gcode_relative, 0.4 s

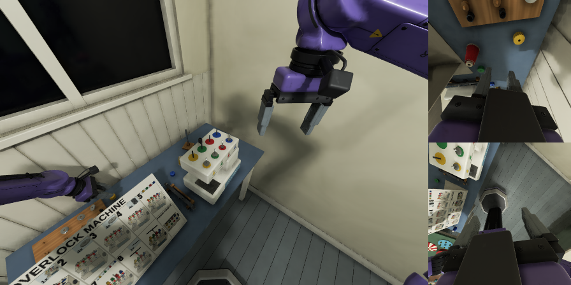R 389 -169 1267, 0 0 -100, 0 -100 0, 94. L 475 482 844, 33 -30 -90, 83 55 12, 37. Base. Camera 133 -2 1465, 73 -2 -68, -3 -100 0

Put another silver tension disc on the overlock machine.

T1 G91 G1 X0.0 Y0.3 Z0.0
T2 G91 G1 X-25.2 Y81.5 Z-41.7 A-6.2 B2.4 C12.5 S36.5
